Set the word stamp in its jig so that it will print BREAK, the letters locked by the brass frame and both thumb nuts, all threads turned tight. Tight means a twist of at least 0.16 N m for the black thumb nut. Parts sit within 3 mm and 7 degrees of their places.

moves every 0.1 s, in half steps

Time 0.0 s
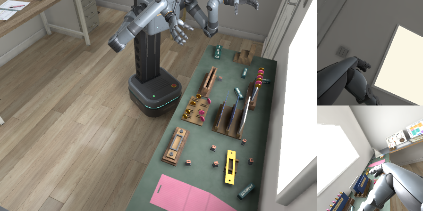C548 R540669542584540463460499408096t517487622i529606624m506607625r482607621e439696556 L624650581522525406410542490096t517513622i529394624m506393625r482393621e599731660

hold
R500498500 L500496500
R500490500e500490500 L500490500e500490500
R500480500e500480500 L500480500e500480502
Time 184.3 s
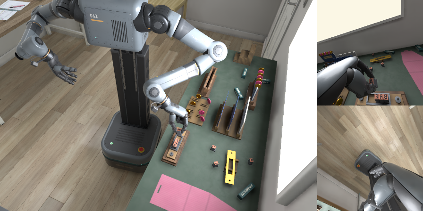C548 R393693476591540489465589528096t517487622i529606623m506607625r482607621e338658560 L526712410510593465401510497003t517468624i525440625m506455563r486458556e565656479

L494498475498500500500
L495502477
L497502486498500500500
hold
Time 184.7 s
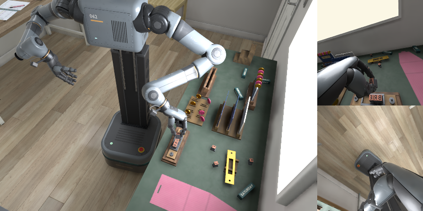C548 R393694476591540489465589529096t517487622i529606623m506607625r482607621e338658560 L525712406510593464401510496003t517468624i525440625m506455563r486458556e563658476

hold
hold
B499500500
Lt502484495 B490500500
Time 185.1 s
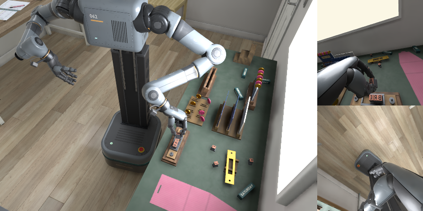C548 R393694476591540489465589529096t517487622i529606623m506607625r482607621e338658561 L525712406510593464401510496003t517468624i525440625m506455563r486458556e563658476

B476500500
B464500500
B461500500
B469500500
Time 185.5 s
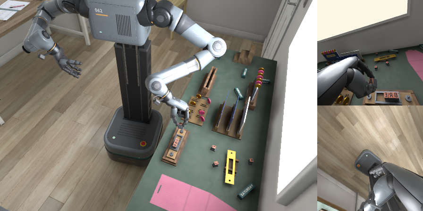C548 R397693492591540489464589528096t517487622i529606623m506607625r482607621e341658574 L528712422510593464401509496003t516468623i525440625m506455563r486458556e566658490

B484500500
hold
hold
L499502494
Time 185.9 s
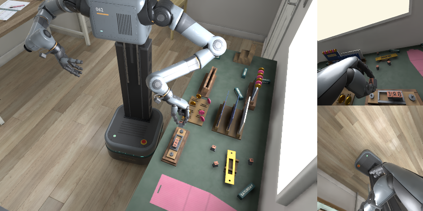C548 R397694492591540489465589529096t517487622i529606623m506607625r482607621e342658578 L528713422510593465401510497003t516468623i525440625m506455563r486458556e567658494

hold
hold
hold
hold
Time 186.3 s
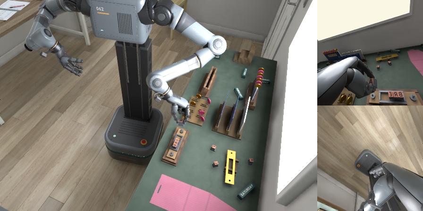C548 R397694494591540489465589528096t517487622i529606623m506607625r482607621e342658578 L529712423510593464401509496003t516468623i525440625m506455563r486458556e567658494

L501500506502500500500
L504498519
L506498527502500500500
L506500525
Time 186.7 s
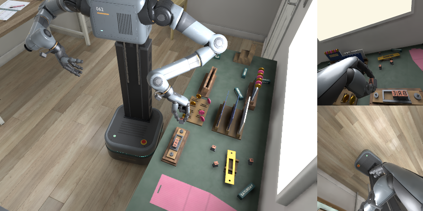C548 R397694493591540489465589528096t517487622i529606623m506607625r482607621e342658578 L529712428510593466401510497003t516468623i525441625m506455563r486458556e569657496

L505502513
hold
Lt505484495
hold
